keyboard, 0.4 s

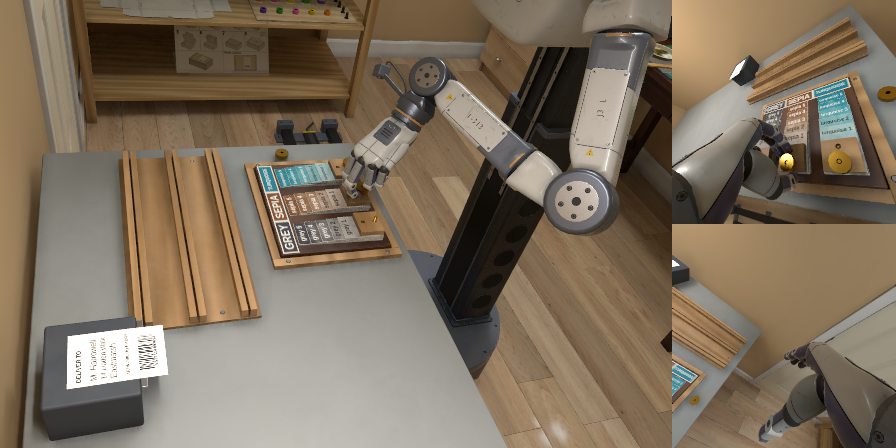R -47 373 1086, 0 100 0, -95 0 -30, 96, tips 15 -12 123, 21 106 124, 4 106 125, -13 107 122, -28 104 102. L 167 682 868, 0 100 0, 73 0 69, 31, tips 15 -24 124, 24 -70 125, 7 -70 125, -10 -40 66, -22 -39 59. Camera 731, 11 67 74, 99 -17 0

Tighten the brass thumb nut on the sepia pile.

L> f1 x7 thumb 1 -5 0 index 0 4 0 middle 0 4 0
